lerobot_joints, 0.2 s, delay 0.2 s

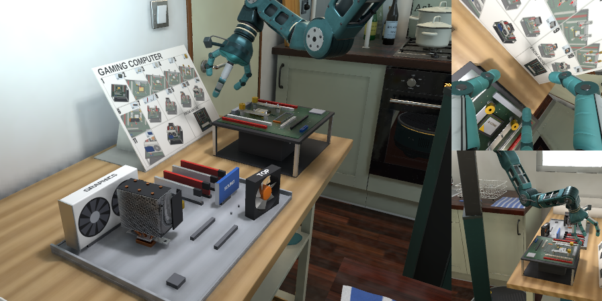R joints 57 31 79 37 -110 48, 439 -393 193, 38 -31 -87, -24 -94 24, 92, tips 0 -59 153, 44 26 153, -45 26 153. Torso joints 794. Base. Camera 431 759 488, 0 -91 -41, -100 0 0
{"j1.pos": 56.7, "j2.pos": 30.9, "j3.pos": 79.2, "j4.pos": 37.3, "j5.pos": -109.8, "j6.pos": 48.2, "grip.pos": 62, "thumb_x.pos": 0.0, "thumb_y.pos": -59.3, "thumb_z.pos": 152.7, "index_x.pos": 44.3, "index_y.pos": 25.6, "index_z.pos": 152.6, "middle_x.pos": -45.4, "middle_y.pos": 26.2, "middle_z.pos": 152.8, "t1.pos": 794.1, "forward.pos": 0.0, "left.pos": 0.0, "turn_left.pos": 0.0}

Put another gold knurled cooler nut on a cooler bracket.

{"j1.pos": 50.1, "j2.pos": 24.8, "j3.pos": 87.4, "j4.pos": 27.1, "j5.pos": -110.4, "j6.pos": 30.7, "grip.pos": 40, "thumb_x.pos": 0.0, "thumb_y.pos": -45.3, "thumb_z.pos": 152.7, "index_x.pos": 27.4, "index_y.pos": 16.2, "index_z.pos": 152.6, "middle_x.pos": -28.7, "middle_y.pos": 16.9, "middle_z.pos": 152.8, "t1.pos": 794.1, "forward.pos": 0.1, "left.pos": 0.0, "turn_left.pos": 0.0}
